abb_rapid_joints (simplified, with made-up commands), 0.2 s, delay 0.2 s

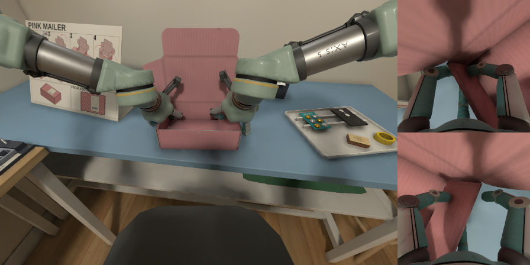R joints 131 24 -124 120 -124 74 -10, 533 -111 43, 60 -3 -80, -5 -100 0, 57, tips 0 -35 137, 34 26 140, -29 13 136. L joints 129 26 -128 119 -131 63 -19, 566 112 28, 65 -6 -75, -20 -98 -9, 3, tips 0 15 132, 5 -5 133, -5 -4 133. Torso joints 94. Base. Head 0 41. Camera 106 -1 356, 75 0 -66, 0 -100 0
T_ROB_R: MoveAbsJ [131.0,24.2,-123.6,120.4,-124.2,73.7,-9.9], v10, fine, tool0;
T_ROB_R: g_MoveTo 57.5;
T_ROB_R: Set_thumb [0.0,-35.3,136.9];
T_ROB_R: Set_index [34.3,25.6,139.5];
T_ROB_R: Set_middle [-29.3,13.1,135.6];
T_ROB_L: MoveAbsJ [128.9,26.0,-128.3,118.6,-131.1,63.2,-18.6], v10, fine, tool0;
T_ROB_L: g_MoveTo 2.7;
T_ROB_L: Set_thumb [0.0,14.6,131.6];
T_ROB_L: Set_index [5.0,-4.8,133.3];
T_ROB_L: Set_middle [-5.0,-3.9,133.1];
Set_torso [93.5];
Set_base [0.0,0.0,0.0];
Set_head [-0.1,41.4];

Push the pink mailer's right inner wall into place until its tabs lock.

T_ROB_R: MoveAbsJ [130.5,24.4,-124.0,119.8,-125.1,72.9,-10.8], v20, fine, tool0;
T_ROB_R: g_MoveTo 30.9;
T_ROB_R: Set_thumb [0.0,-23.3,132.9];
T_ROB_R: Set_index [20.5,11.6,132.1];
T_ROB_R: Set_middle [-19.0,11.4,132.3];
T_ROB_L: MoveAbsJ [127.5,25.4,-129.7,120.5,-138.6,64.9,-13.8], v50, fine, tool0;
T_ROB_L: g_MoveTo 11.2;
T_ROB_L: Set_thumb [0.0,-0.6,120.4];
T_ROB_L: Set_index [-17.7,10.1,109.1];
T_ROB_L: Set_middle [18.0,10.2,109.1];
Set_base [-0.2,0.0,0.0];
